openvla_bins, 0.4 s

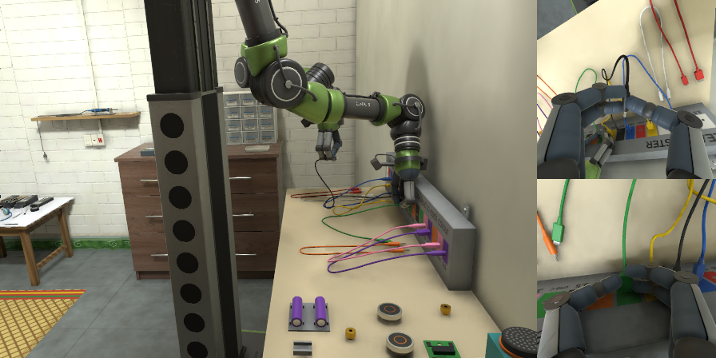R 336 70 1048, 2 92 40, 5 -40 91, 7, tips 0 -14 127, 12 7 130, -12 13 130. L 182 -54 1204, 7 98 16, 54 -18 83, 0, tips 0 7 125, 12 -9 130, -12 -10 131. Base. Camera 1225, -5 -96 -27

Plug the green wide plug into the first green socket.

128 128 128 128 128 128 38 128 114 136 128 145 134 128 141 134 128 128 128 128 128 128 0 128 128 128 128 128 128 128 129 127 128 128 128
